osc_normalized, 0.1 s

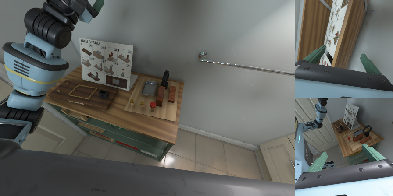R 329 -319 369, 36 82 -45, 90 -43 -6, 110. L 626 224 547, 76 -40 51, 49 -17 -86, 110. Base. Camera 181 8 528, 64 7 -77, 11 -99 0

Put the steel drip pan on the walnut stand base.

[0.000, 0.000, 0.000, 0.000, 0.000, 0.000, -1.00, -0.043, -0.064, 0.006, 0.164, -0.169, 0.086, -1.00, 0.000, 0.000, 0.000]
